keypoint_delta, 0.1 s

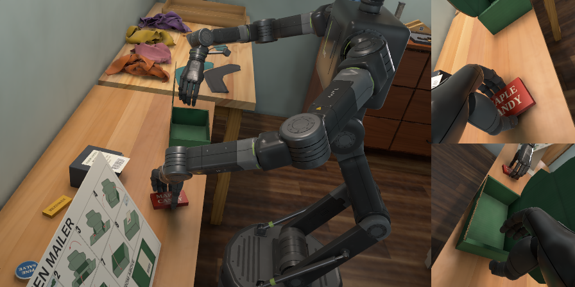R 10 669 1353, 0 100 -3, -15 -3 -99, 53, tips 15 13 124, 21 81 125, 4 81 125, -12 82 122, -28 84 110. L -25 765 900, 0 100 0, 27 0 -96, 50, tips 16 -15 124, 21 -80 125, 3 -79 125, -12 -79 121, -28 -75 109. Base. Camera 1580, 7 53 84, 99 -13 0

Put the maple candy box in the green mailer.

R500500500t500501500i500500500m500501500r500500500l500500500 L500489500496501514505501485t500464490i499522496m500512498r501505499l500500500 B500500500
